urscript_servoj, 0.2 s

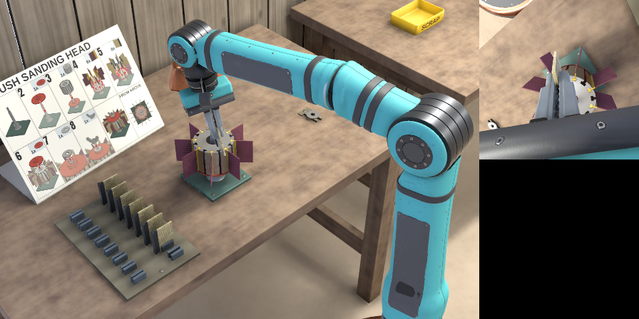R joints -16 -2 98 -1 97 32, 568 137 1001, -21 -8 -97, 26 95 -14, 3. Camera -521 830 2025, 62 -43 -65, -59 -81 -3
servoj([-0.2740, -0.0383, 1.7174, -0.0228, 1.6847, 0.5567])
rq_move(247)

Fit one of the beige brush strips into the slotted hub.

servoj([-0.2703, -0.0351, 1.7249, -0.0249, 1.6771, 0.5645])
rq_move(255)
